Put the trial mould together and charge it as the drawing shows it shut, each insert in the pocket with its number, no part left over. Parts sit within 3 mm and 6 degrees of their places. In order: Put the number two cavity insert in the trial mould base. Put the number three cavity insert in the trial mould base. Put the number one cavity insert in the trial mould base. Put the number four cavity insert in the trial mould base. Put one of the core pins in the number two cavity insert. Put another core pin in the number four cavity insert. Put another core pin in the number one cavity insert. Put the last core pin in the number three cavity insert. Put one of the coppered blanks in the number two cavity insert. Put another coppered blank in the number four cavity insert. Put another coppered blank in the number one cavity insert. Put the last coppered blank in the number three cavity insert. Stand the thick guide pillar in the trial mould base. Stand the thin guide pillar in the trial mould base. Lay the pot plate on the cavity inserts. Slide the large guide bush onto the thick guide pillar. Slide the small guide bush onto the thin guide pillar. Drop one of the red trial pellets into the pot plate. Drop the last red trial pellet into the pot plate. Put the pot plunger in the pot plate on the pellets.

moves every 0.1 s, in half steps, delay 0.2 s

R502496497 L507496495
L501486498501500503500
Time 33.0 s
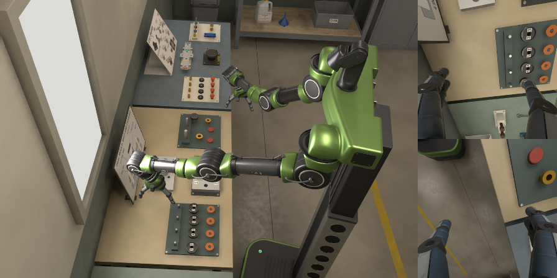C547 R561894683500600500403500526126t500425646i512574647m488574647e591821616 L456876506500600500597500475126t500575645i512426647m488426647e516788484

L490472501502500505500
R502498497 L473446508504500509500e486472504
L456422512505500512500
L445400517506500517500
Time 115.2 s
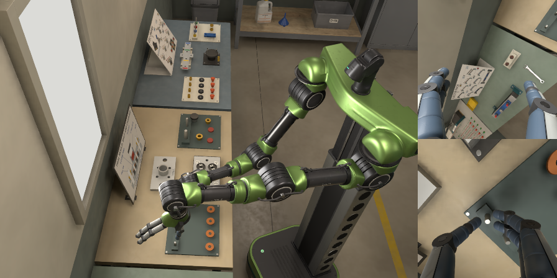C547 R480914525500600500580500441020t500481645i512518647m488518647e573852552 L471803416453587486581549532126t500575645i512426647m488426647e566758443

hold
hold
hold
Rt500504501m500496501
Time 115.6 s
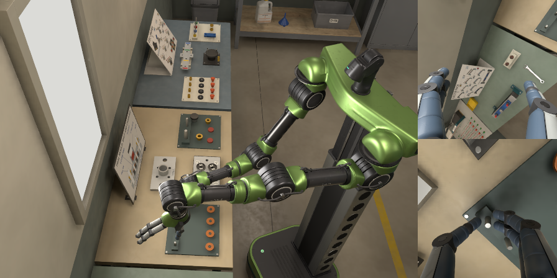C547 R480917525500600500580500441020t500481645i512518647m488518647e572852552 L471803416453587486581549532126t500575645i512426647m488426647e566758443

hold
Rt500505501
Rt500506499m500495500
Rm500495499
Rm500495499
Rt500502500m500494499
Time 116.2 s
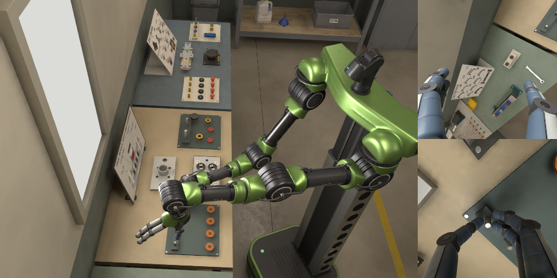C547 R480917525500600500580500441013t500486646i512518647m488514648e572852552 L471803416453587486581549532126t500575645i512426647m488426647e566758443

Rt500504500
Rt500505499m500494498
Rt500506498m500493497
Rt500507497m500492497
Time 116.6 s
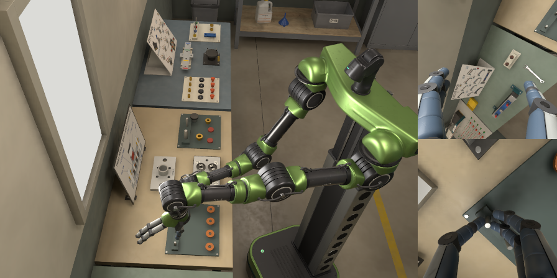C547 R480917525500600500580500441009t500488646i512518647m488511648e572852552 L471803416453587486581549532126t500575645i512426647m488426647e566758443

hold
hold
R503478502
R505458503
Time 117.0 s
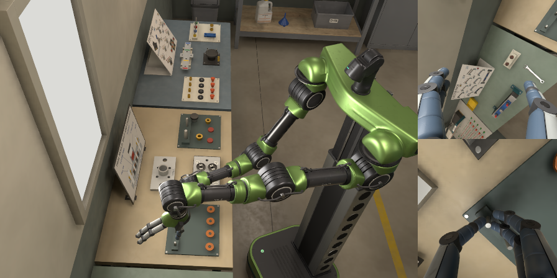C547 R480917525500600500580500441008t500489646i512518647m488511648e572852552 L471803416453587486581549532126t500575645i512426647m488426647e566758443

R508446514
R515450531498498499500
R525460558498496499500
R537468585500494500500
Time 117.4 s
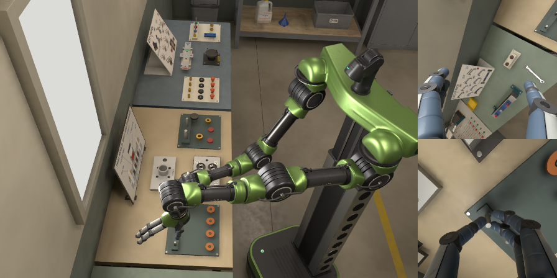C547 R481911526500600500580501441008t500490646i512518647m488511648e574853554 L471803416453587486581549532126t500575645i512426647m488426647e566758443

R544476605500492500500
R550480615500492500500
R550484618500490500500
R552490619500490500500
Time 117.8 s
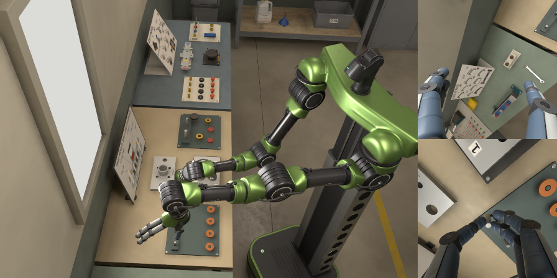C547 R486905540500600500583500444008t500490646i512518647m488511648e584859562 L471803416453587486581549532126t500575645i512426647m488426647e566758443

R551494616500490500500
R551498616501492498500
R551502616503492499500
R550506618502492501500
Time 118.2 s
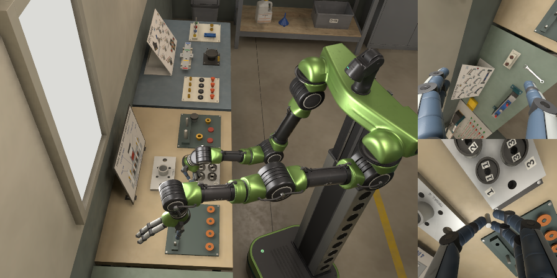C547 R494904561500600499586500448008t500490646i512518647m488511648e595863570 L471803416453587486581549532126t500575645i512426647m488426647e566758443

R550508611502490501500
R544508601500492500500
R535510577500494500500
R525514553500496500500
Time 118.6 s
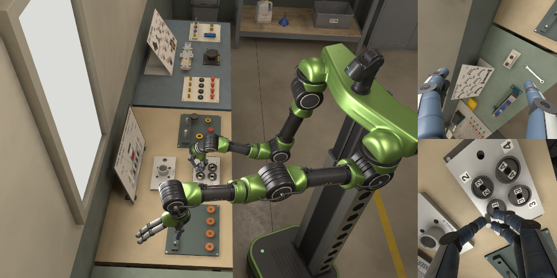C547 R503905580500600500588500453008t500490646i512518647m488511648e605865573 L471803417453587486581549532126t500575645i512426647m488426647e566758443

R514514528
R507512513
R503508504
hold
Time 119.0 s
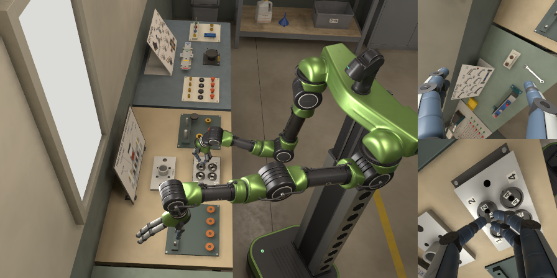C547 R506907589500600499589500455008t500490646i512518647m488511648e608865574 L471803417453587486581549532126t500575645i512426647m488426647e566758443

hold
hold
R503498499
hold
hold
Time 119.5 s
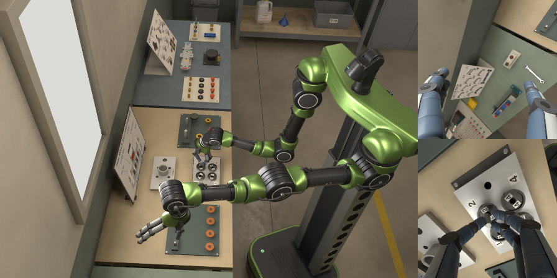C547 R506908589500600500589500455008t500490646i512518647m488511648e608865574 L471803417453587486581549532126t500575645i512426647m488426647e566758443

R502500501497500498500
R502502501491500492500
R499506502489500491500
R499506502
R500506500
R503504499498500499500
